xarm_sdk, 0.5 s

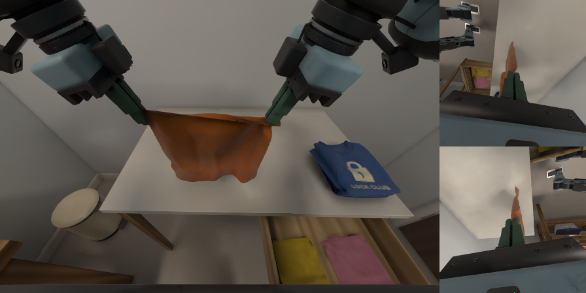R 434 -100 1134, 15 24 -96, -99 3 -15, 2. L 436 148 1135, 13 -26 -96, 99 2 13, 2. Base. Head 0 46. Camera 203 0 1290, 70 0 -72, 0 -100 0
right.set_servo_cartesian([434.1, -100.5, 1134.1, -171.2, 13.9, -89.4])
right.set_gripper_position(17)
left.set_servo_cartesian([436.0, 148.1, 1134.6, 172.3, 15.1, 89.0])
left.set_gripper_position(14)
base.move(0.0, 0.0, 0.0)
head.move(0.0, 45.9)

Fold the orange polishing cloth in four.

right.set_servo_cartesian([375.5, -98.9, 1125.2, -173.2, 13.9, -89.4])
right.set_gripper_position(40)
left.set_servo_cartesian([376.1, 148.2, 1135.8, 174.5, 15.2, 89.2])
left.set_gripper_position(0)
head.move(-0.1, 45.9)
